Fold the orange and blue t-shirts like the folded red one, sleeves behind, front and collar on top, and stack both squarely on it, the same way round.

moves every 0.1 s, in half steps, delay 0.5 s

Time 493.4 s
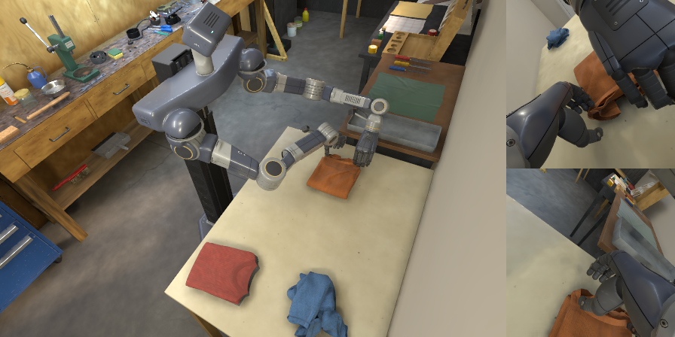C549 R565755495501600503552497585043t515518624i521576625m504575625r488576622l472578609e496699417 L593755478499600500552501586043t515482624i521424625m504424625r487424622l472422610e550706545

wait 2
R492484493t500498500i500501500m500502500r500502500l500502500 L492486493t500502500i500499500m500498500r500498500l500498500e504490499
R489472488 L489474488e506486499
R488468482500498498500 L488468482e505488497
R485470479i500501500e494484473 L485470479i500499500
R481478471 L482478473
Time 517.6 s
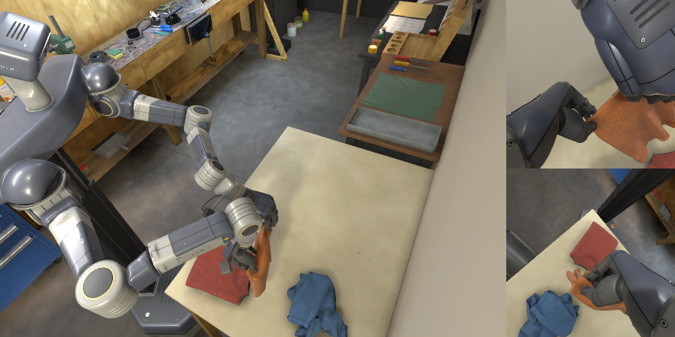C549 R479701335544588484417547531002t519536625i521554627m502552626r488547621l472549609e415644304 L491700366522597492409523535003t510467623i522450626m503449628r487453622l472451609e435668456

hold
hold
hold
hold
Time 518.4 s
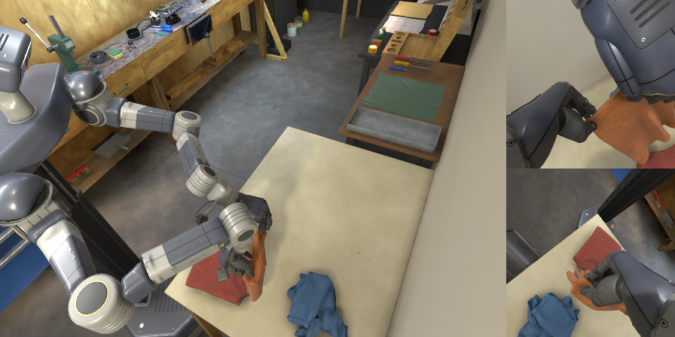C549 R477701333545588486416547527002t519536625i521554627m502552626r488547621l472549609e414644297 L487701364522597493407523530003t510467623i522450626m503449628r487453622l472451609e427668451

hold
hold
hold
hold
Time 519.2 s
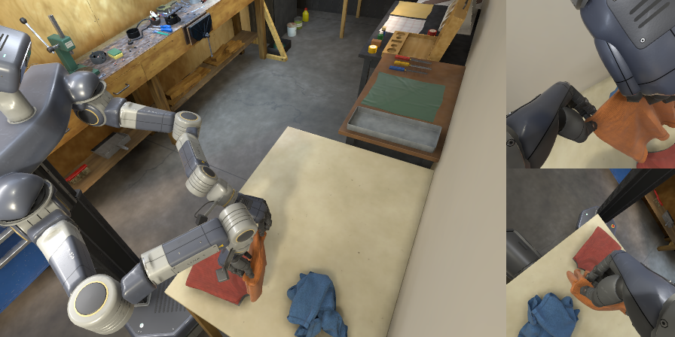C549 R477701333545588486416547527002t519536625i521554627m502552626r488547621l472549609e414644297 L487700364522597493407523530003t510467623i522450626m503449628r487453622l472451609e427668451

hold
hold
hold
hold
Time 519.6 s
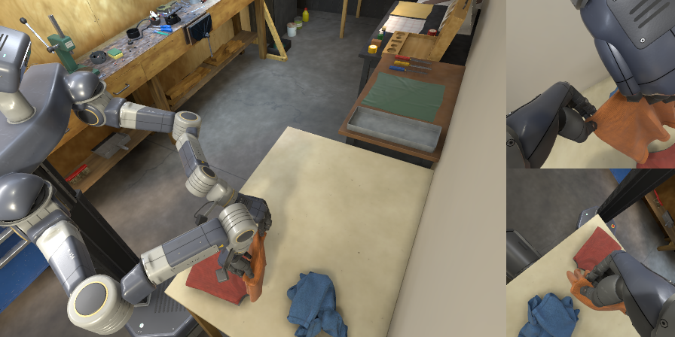C549 R477701333545588486416547527002t519536625i521554627m502552626r488547621l472549609e414644297 L487700364522597493407523530003t510467623i522450626m503449628r487453622l472451609e427668451

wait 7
R502506500 L502506502
R505514497 L508514498
R507518496 L510520498
R507518494 L508520498
R505520497 L508520498
R505520497 L508522498
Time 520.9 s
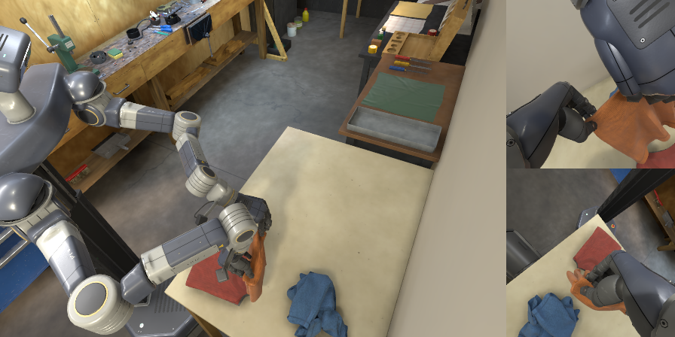C549 R477701333545588486416547527002t519536625i521554627m502552626r488547621l472549609e414644297 L487700364522597493407523530003t510467623i522450626m503449628r487453622l472451609e427668451

R503520497 L506522501
R503522497 L504522501
R502522498 L502522502
R500520498500502500500 L502522502500502500500
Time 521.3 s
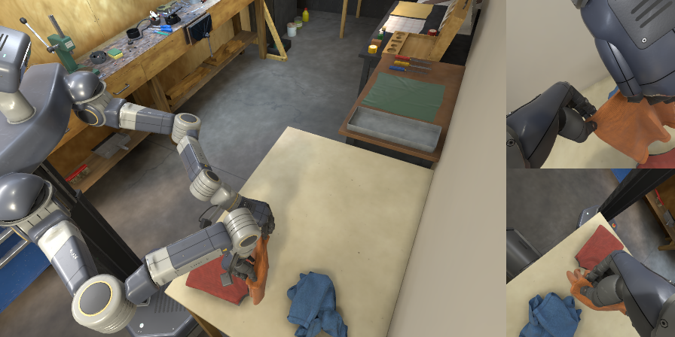C549 R479705331545588486416547527002t519536625i521554627m502552626r488547621l472549609e414646298 L489704363522597493407523530003t510467623i522450626m503449628r487453622l472451609e426669449

R500518498 L500520502
R498518498 L499520504
R495516497 L499518504
R495514497e500504502 L499516504
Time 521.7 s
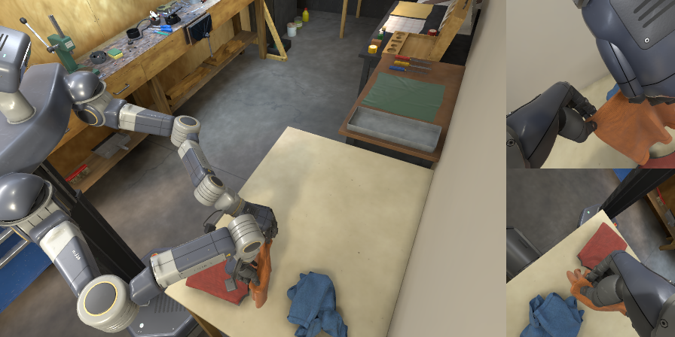C549 R481710330545588486416547527002t519536625i521554627m502552626r488547621l472549609e415648299 L491709362522597493407523530002t510467623i522450626m503449628r487453622l472451609e425670447

R492512500 L495512505500500498500
R486510503 L490512508
R479508505 L480510512500500498500
R471508508498502500500 L472508514499500496500e497512523
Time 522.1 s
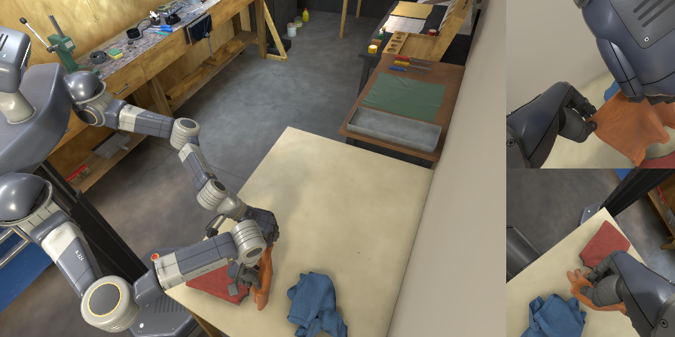C549 R481714330544588486416547527002t519536625i521554627m502552626r488547621l472549609e415651300 L492714361522597493408523531003t510467623i522450626m503449628r487453622l472451609e424672447

R466508512 L467508515499500496500
R464506512500502500500e484500485 L463508518499500496500
R464506512e485504487 L463508518
R464506512e485510489 L463510518500500498500
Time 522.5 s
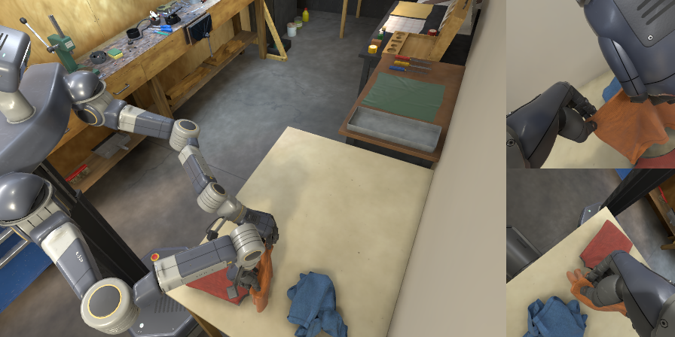C549 R480717330545588486416547527002t519536625i521554627m502552626r488547621l472549609e414652299 L491717361522597492408524531003t510467623i522450626m503449628r487453622l472451609e423674447

R466508512e488508490 L465512516499500496500
R468510511e488506490 L468510515499500496500
R468510511 L470510515499500496500
R467510509 L468512515
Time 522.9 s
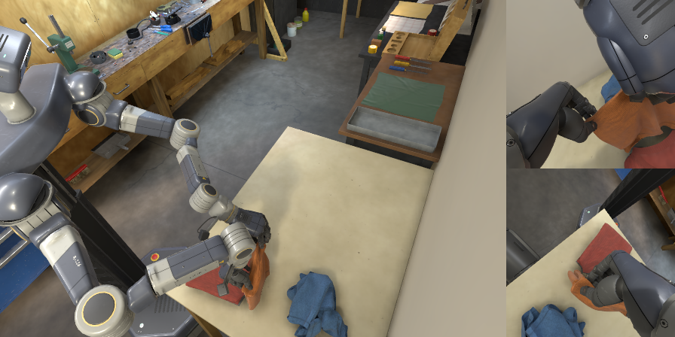C549 R473719332545588485416547528002t519536625i521554627m502552626r488547621l472549609e411653296 L484719364525596491409527531003t510467623i522450626m503449628r487453622l472451609e422678452

R467510509 L468512515499500496500
R470510511 L468512515499500496500
R470510511 L470512513499500496500
R470510511 L470512515
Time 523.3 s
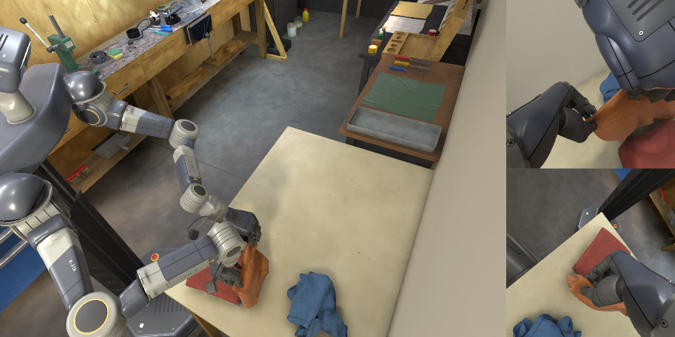C549 R466721334545588485416547528002t519536625i521554627m502552626r488547621l472549609e407655293 L477721366528596491409529530003t510467623i522450626m503449628r487453622l472451609e419682456

R469512509 L470514515500500498500e487512515
R471512508 L470514515499500496500e487512515
R471512508 L472516512499500496500
R471514508 L472516512499500496500
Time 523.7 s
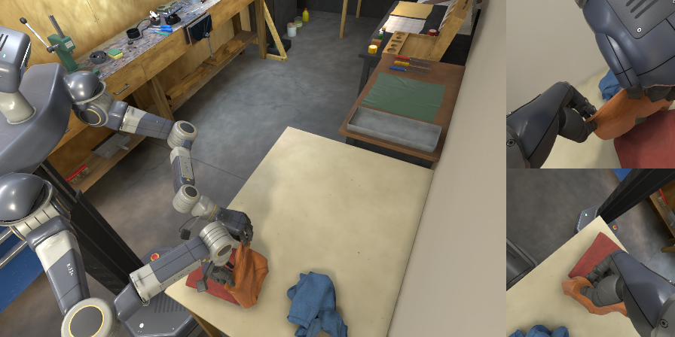C549 R460724336544588485416547528002t519536625i521554627m502552626r488547621l472549609e404657291 L471724368530595489410532530002t510467623i522450626m503449628r487453622l472451609e416686460

R473516510 L472516514499500496500
R475516509 L474516514499500496500
R475514507e493504497 L476516511499500496500
R475514507e493502495 L476518511499500496500
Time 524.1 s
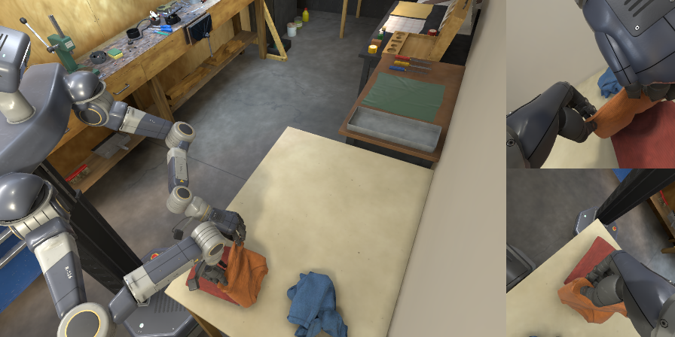C549 R454727338545588485416547528002t519536625i521554627m502552626r488547621l472549609e402659290 L465726370533594489411535530002t510467623i522450626m503449628r487453622l472451609e413690463

R475516507 L476518511499500496500
R475516507 L476518511
R477514507 L478516511500500498500
R477514507 L478516511499500496500
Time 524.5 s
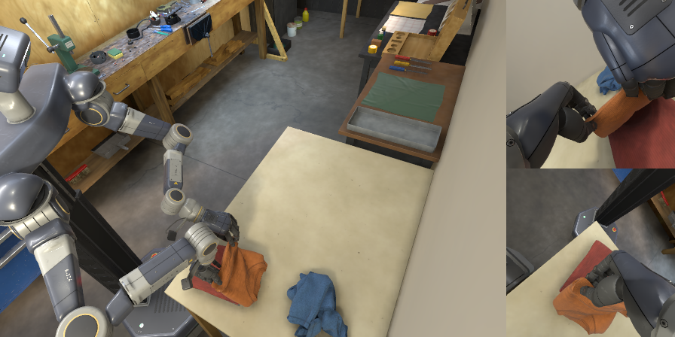C549 R449730340545588485416547528002t519536625i521554627m502552626r488547621l472549609e399662289 L460730372536593488412538529002t510467623i522450626m503449628r487453622l472451609e409694465

R479514507 L480514511e488506511
R479512507 L480516511500500498500e490504510
R481512506 L482514510500500498500
R481514506 L482514510500500498500
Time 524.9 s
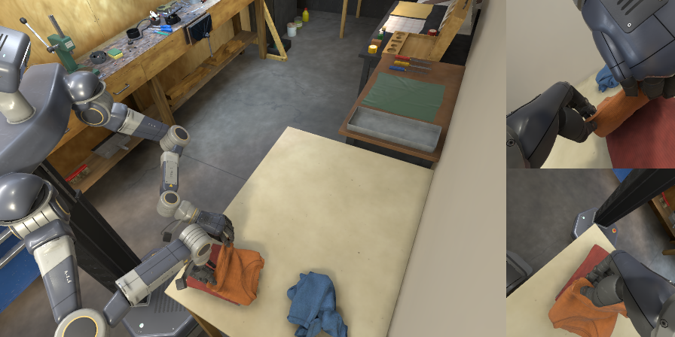C549 R444734342544588485416547528002t519536625i521554627m502552626r488547621l472549609e398663288 L455734374538592487413540529002t510467623i522450626m503449628r487453622l472451609e405697467

R481512506 L482514510500500498500
R483510506 L483512508499500496500
R485510505 L483512508
R484510503 L486514509
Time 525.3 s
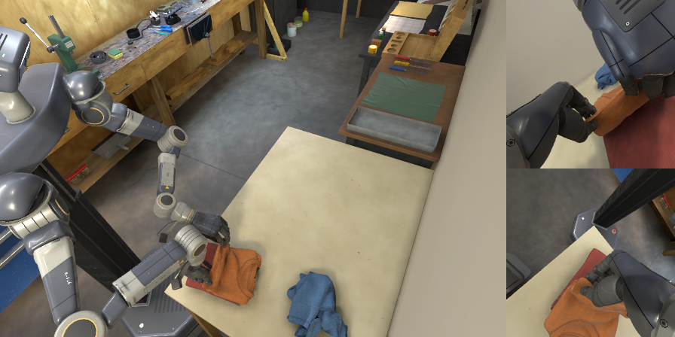C549 R440737343544588485416547528002t519536625i521554627m502552626r488547621l472549609e396665288 L451737375540591486414542529002t510467623i522450626m503449628r487453622l472451609e402699469

R486510503 L488512509500500498500
R488508503 L487510507
R490504502
hold
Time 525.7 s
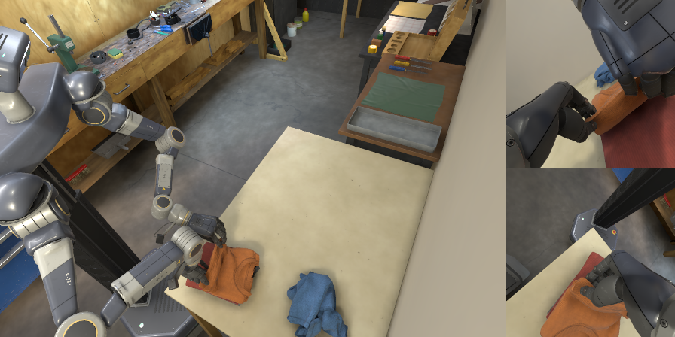C549 R437740344545588485416547528002t519536625i521554627m502552626r488547621l472549609e395667288 L448740376542589486415545528002t510467623i522450626m503449628r487453622l472451609e399701470

hold
hold
hold
hold
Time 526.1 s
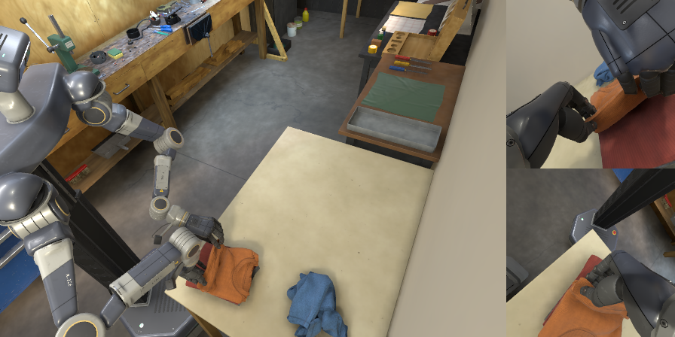C549 R434743345544588485416547528002t519536625i521554627m502552626r488547621l472549609e394668288 L445742377543589485416546528002t510467623i522449626m503449628r487453622l472451609e396702471

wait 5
R495500503 L495504507
R491502506 L493506508
R489504506 L493506508
R487506507 L492506510
R485506507 L492508510
R483506508 L492508510
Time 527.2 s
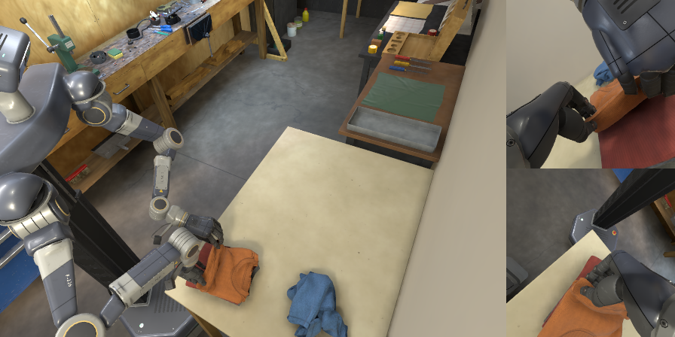C549 R434743345544588485416547528002t519536625i521554627m502552626r488547621l472549609e393668288 L445743377543589485416546528002t510467623i522449626m503449628r487453622l472451609e396702471

R485506507 L490510510502500502500
R485506507 L490508510
R487506507 L492508510
R489504505500502500500 L493508508
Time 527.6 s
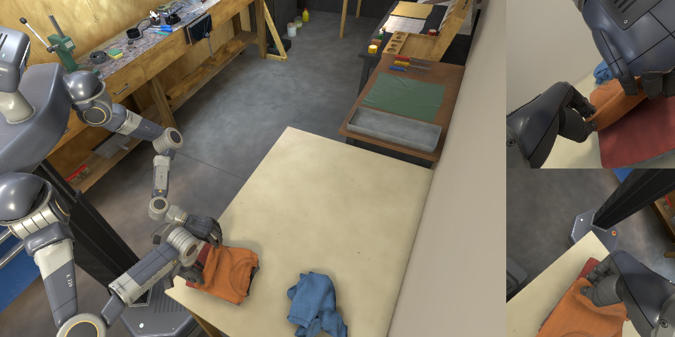C549 R432744346544588485416547528002t519536625i521554627m502552626r488547621l472549609e393669288 L444744378543589485416546528002t510467623i522449626m503449628r487453622l472451609e395702472

R491502504
hold
hold
hold
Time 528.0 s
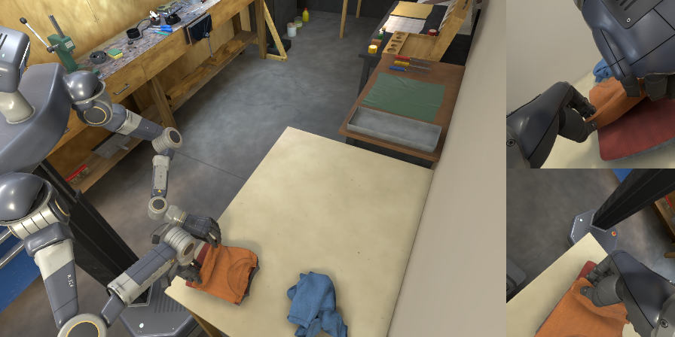C549 R429746348545588485416547528002t519536625i521554627m502552626r488547621l472549609e393670289 L442745380543589486416545528002t510467623i522450626m503449628r487453622l472451609e394703473

hold
L498498502500500500500
hold
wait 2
R498498500500500502500 L497504505503500503500
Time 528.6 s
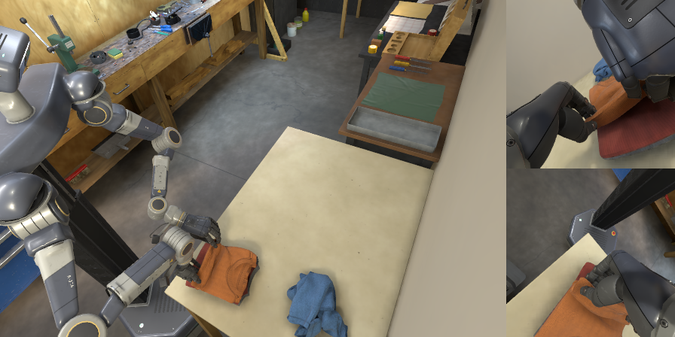C549 R428746348545588485416547528003t519536625i521554627m502552626r488547621l472549609e392671289 L442746380543589486416546528002t510467623i522450626m503449628r487453622l472451609e394703474

R496498501501500504500t501535483i498478490m502493495r500502500l499504501 L497504507504500507500t509468486i497518491m502510493r500496500l499496501
R496498501501500506500t498512495i499497498m501507499r499511501l498515502 L497502507504500507500t506489496i499499498m501494497r499485501l498488502
R497496503502500508500t496489500i500516499m501519501r499523502l499522501 L495502505504500509500t505510501i500480500m501484499r499476501l499477501
R495496503502502510500t496481500i501518499m501521500r500525501l501523499 L495500505505500511500t504517501i499477499m501481499r500476500l501477500
R495498503502500510500t497478500i500520498m502518499r501518499l502513498 L497498505504500509500t503520502i498479499m501483499r501485499
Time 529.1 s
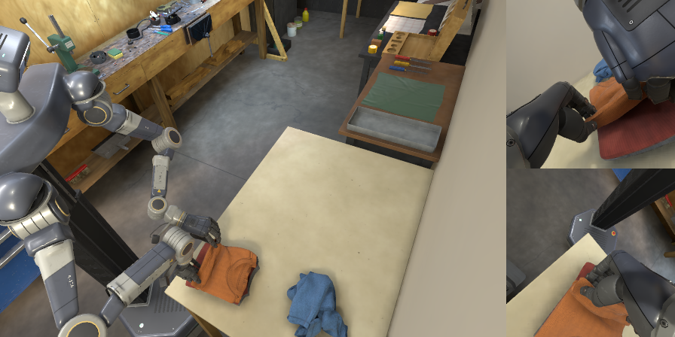C549 R428746348545588485416547528003t519536625i521554627m502552626r488547621l472549609e392671289 L442746380544589485416546528002t510467623i522450626m503449628r487453622l472451609e394703474

R495498503504500509500t499483499i500511499m501508499r500509499l502508499 L497498503502500510500t501512501i498485498m501489499r501493499l502492499
R493496504504500509500i500503499r500502499 L494498501503500512500t500503500i499495499m500495499
R491496504504500509500t501500500m499499500 L492496502505500513500t499499500i501501500
R491496504502500510500t501504501i500498500 L490496502505500513500t499498500i501504501
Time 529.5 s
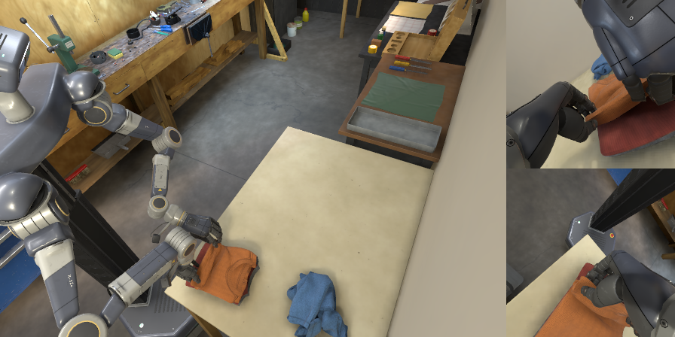C549 R428746348541590486415544529009t517536624i521560627m503560626r487558622l470562611e393671289 L441746380539591488413541529008t513465622i522442626m503442626r487440623l470439611e394702474

R491496504502500510500m500499500 L490498502503500512500
R491498504505500511500 L489498505503500512500t500499500
R491498504505500511500t500502500 L489496505505500513500
R489496505502500510500t500501500 L489496505505500513500i500501500
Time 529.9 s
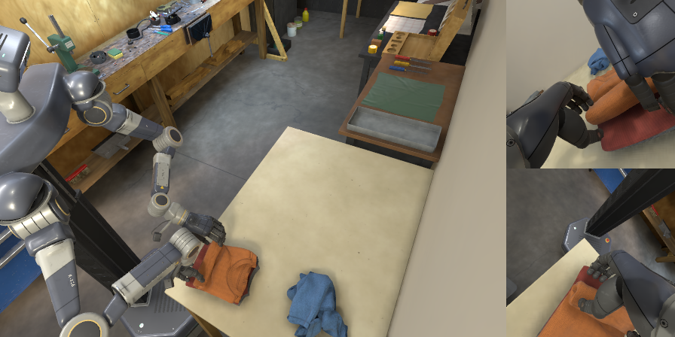C549 R427746349534593488412536530048t514514623i521577625m504577625r488576622l472577610e393671289 L440746381531595490410533530047t516484624i520420624m504424625r487424622l472423610e395702473

R489496505502500510500 L489498505505502511500e512492499
R487498505502500508500 L487498505502502510500
R485498505501500506500 L487498505502500508500
R483498506501500504500 L485498505i500501500
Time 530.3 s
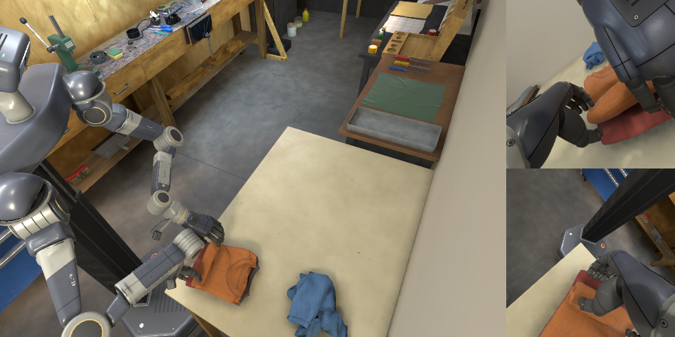C549 R425745349527596491409528531043t515517624i521575625m504576625r488576621l473578610e394672290 L438746382522597493408523531043t515482624i521424625m504424625r487424622l473422609e396702473

R483498506501500504500 L481498506501500504500
R481498508501500504500 L481498508501500506500
R481498508503500503500 L483498508503500505500
R483498506 L483498506
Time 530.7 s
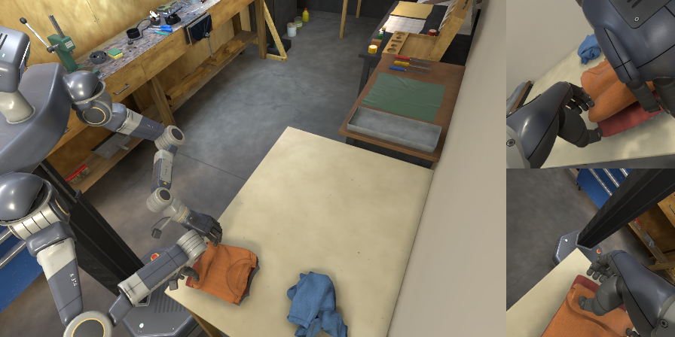C549 R422745350519598493407521531042t515518624i521575625m504575625r488576621l473578610e394672291 L436745382513599496406513532043t515482624i521424625m504424625r487424622l473422609e398700472

R483498506500500502500 L483498506500500502500
R483498506501500504500 L485498507501500504500
R485500505 L485498505
R489500505 L487500505500500502500
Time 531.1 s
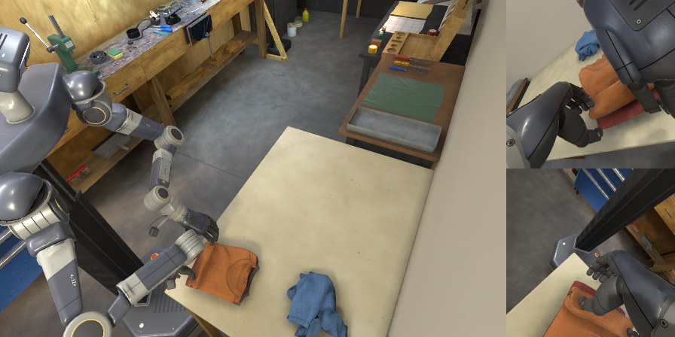C549 R419745351516598494407517531042t515518624i521575625m504575625r488576621l473578610e394673291 L432745383509600497406509532042t515482624i521425625m504424625r487424622l473422609e397701473

R493498504 L493500504
hold
hold
hold
